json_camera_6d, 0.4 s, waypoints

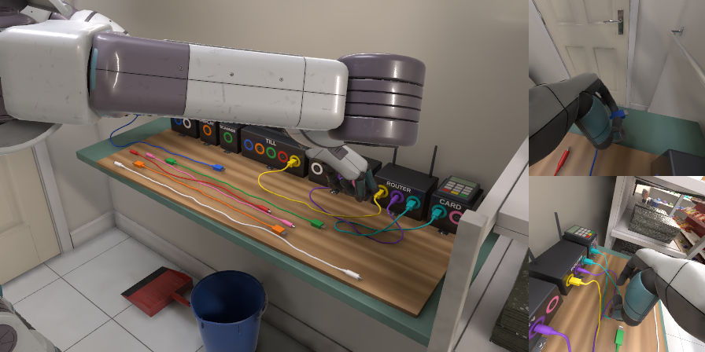R 207 46 1146, 20 73 65, 74 33 -59, 12, tips 24 35 133, 26 81 135, 8 54 93. L -423 -205 1620, 7 52 85, 99 8 -13, 5, tips 27 -38 133, 27 -71 136, 9 -56 78. Base. Camera 730, 0 -86 -51
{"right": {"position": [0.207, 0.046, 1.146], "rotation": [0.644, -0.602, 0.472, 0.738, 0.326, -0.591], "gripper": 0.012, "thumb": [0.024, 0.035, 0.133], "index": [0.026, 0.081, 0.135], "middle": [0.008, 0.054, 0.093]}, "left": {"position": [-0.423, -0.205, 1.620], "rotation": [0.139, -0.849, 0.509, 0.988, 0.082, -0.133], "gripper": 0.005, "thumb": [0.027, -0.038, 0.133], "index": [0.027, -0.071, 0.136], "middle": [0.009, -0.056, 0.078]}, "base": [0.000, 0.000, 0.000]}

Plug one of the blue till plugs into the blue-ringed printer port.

{"right": {"position": [0.207, 0.047, 1.146], "rotation": [0.644, -0.601, 0.472, 0.738, 0.326, -0.591], "gripper": 0.012, "thumb": [0.024, 0.036, 0.133], "index": [0.026, 0.081, 0.135], "middle": [0.008, 0.054, 0.093]}, "left": {"position": [-0.348, -0.181, 1.594], "rotation": [0.381, -0.813, 0.441, 0.901, 0.218, -0.376], "gripper": 0.000, "thumb": [0.028, -0.050, 0.128], "index": [0.030, -0.059, 0.129], "middle": [0.009, -0.057, 0.078]}, "base": [0.000, 0.000, 0.000]}
